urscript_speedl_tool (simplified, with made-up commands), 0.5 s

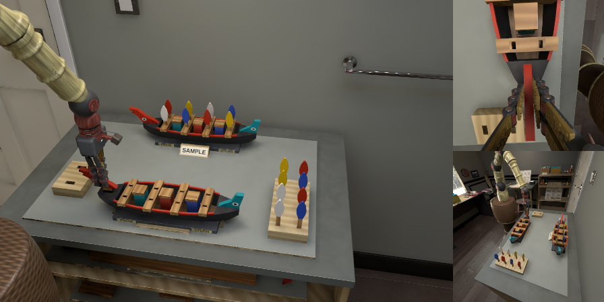R -405 837 997, 0 100 -1, -18 -1 -98, 14. Base. Camera 966, -1 59 81, 100 1 0

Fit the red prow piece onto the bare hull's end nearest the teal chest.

speedl(in_tool([-0.003, 0.002, 0.006, 0.00, 0.00, 0.00]), a=5)
rq_move(241)
set_base([0.000, 0.000, 0.000])
